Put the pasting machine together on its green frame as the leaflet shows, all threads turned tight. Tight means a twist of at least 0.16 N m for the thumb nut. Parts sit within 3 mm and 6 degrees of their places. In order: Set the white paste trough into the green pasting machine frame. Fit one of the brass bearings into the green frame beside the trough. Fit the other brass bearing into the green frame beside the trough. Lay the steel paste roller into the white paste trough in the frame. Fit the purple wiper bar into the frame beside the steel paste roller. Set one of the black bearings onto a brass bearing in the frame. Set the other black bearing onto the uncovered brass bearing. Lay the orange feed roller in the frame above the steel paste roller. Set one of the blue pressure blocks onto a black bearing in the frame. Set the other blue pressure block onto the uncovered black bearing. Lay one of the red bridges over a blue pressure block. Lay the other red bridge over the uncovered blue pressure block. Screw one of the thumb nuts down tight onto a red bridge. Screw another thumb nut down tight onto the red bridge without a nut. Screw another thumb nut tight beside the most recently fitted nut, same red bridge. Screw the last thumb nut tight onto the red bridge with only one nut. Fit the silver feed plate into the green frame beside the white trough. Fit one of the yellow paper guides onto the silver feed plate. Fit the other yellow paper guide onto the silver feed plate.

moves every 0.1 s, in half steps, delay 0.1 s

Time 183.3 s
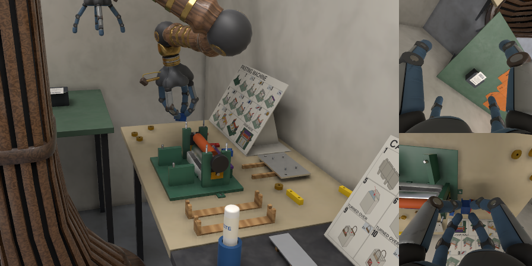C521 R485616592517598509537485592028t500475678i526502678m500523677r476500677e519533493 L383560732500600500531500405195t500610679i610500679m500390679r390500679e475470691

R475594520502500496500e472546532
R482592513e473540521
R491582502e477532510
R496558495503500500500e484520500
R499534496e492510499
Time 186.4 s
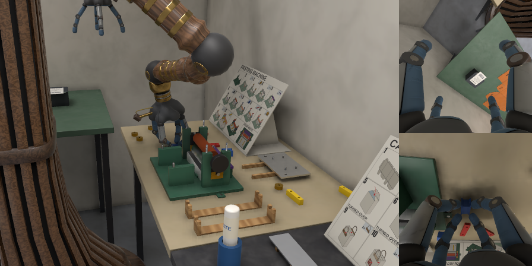C521 R480647597520597510536483592033t500472677i529503678m501525677r474500677e510547501 L383560732500600500531500405195t500610679i610500679m500390679r390500679e475470691

Rm500504500
Rt500498501i501499500m500505501r497500501
Rt500498501i501498501r497500502
R500496497r497500502
R500490497501500502500t500497500i503499500m499504501r496500501
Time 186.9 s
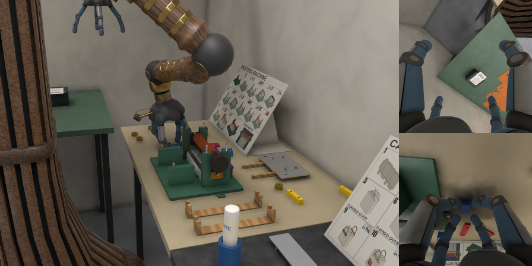C521 R480647597520597510536483592044t500468678i533501679m501531678r469500678e510547501 L383560732500600500531500405195t500610679i610500679m500390679r390500679e475470691

R500486497498502507500t500495500i505499500m499506501r494500500
R502484499492506512500
R502484499489508518500
R503486500490508522500t500499500
R503490500492508521500
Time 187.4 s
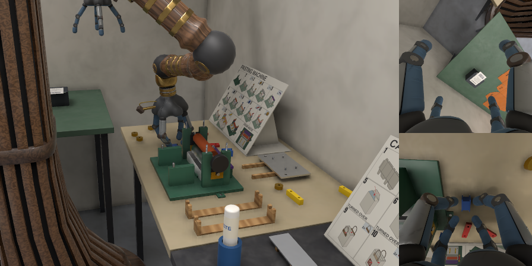C521 R480643597509599504542492591055t500463678i537500679m500537679r463500679e511545501 L383560732500600500531500405195t500610679i610500679m500390679r390500679e475470691

R502494499493506514500
R499496498497502508500
R499498498
hold
hold
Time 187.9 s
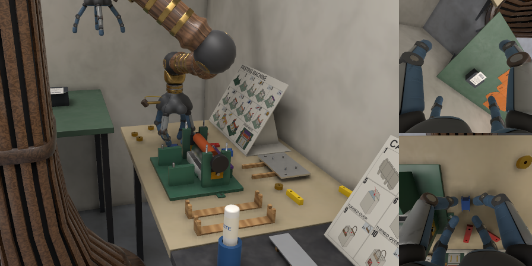C521 R480642597499600500545500589055t500463678i538500679m500537679r462500679e511545501 L383560732500600500531500405195t500610679i610500679m500390679r390500679e475470691

R496516495
R493530495500500497500t500502500i497500500m500497500r502500500
R495530497t500507500i491500500m500491500r508500500e495508510
R497524497t500511500i488500500m500488500r511500500
R499512498t500511500i487500499m500487499r512500500
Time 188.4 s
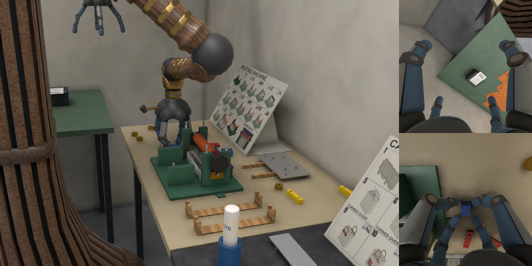C521 R479647597501600500545500589050t500465678i535500679m500534679r465500679e510547502 L383560732500600500531500405195t500610679i610500679m500390679r390500679e475470691

R499502498t500511500i487500499m500487499r512500500
Rt500501499i496499498m500496498r503500498
Rt500503496i492498494m499492494r507501494
Rt500507494i487497491m498488492r512502492
hold
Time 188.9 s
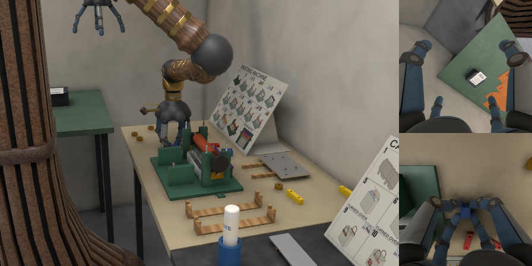C521 R479649597501600500545500589033t500472678i526501679m501525678r473498678e510547502 L383560732500600500531500405195t500610679i610500679m500390679r390500679e475470691

Ri490496495m497490495r510504495
Ri490495496m496492496r509505496
Ri490494496m495492497
R497496497i490493496r509506496
R497478497
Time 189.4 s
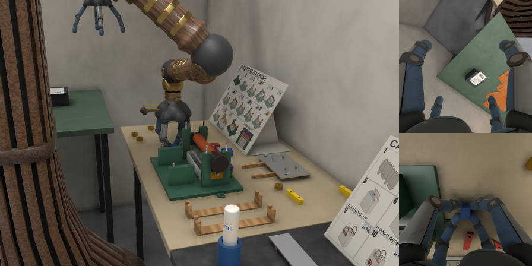C521 R479649597501600500545500589031t500473677i525502678m502524678r474498677e510547502 L383560732500600500531500405195t500610679i610500679m500390679r390500679e475470691

R500456497i490492495m494492496
R500430497
R502410496e524466494
R511404488e531458486
R523406477i490491495m492492496r510507496e530456476
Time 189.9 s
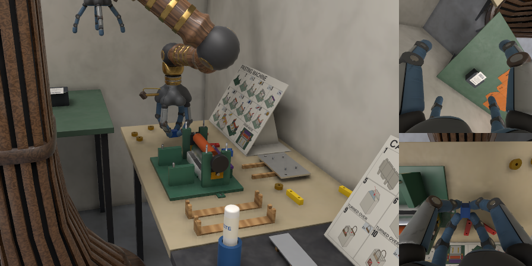C521 R480634597501600500545499589031t500473677i525502678m502524678r474498677e513543500 L383559732500600500531500405195t500610679i610500679m500390679r390500679e475470691

R529416469e526456466
R530430468e521460466
R526450472e515470471
R520466477m491492496r510508495e511476479
R523470475
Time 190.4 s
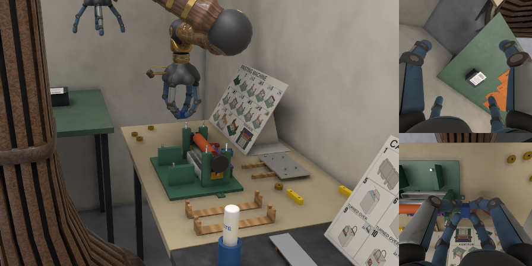C521 R488613589501600500545499589031t500473677i525502678m502524678r474498678e519532491 L383559732500600500531500405195t500610679i610500679m500390679r390500679e475470691

R529470469
R529476469
R527484471
R527490471r511509494
R526498472
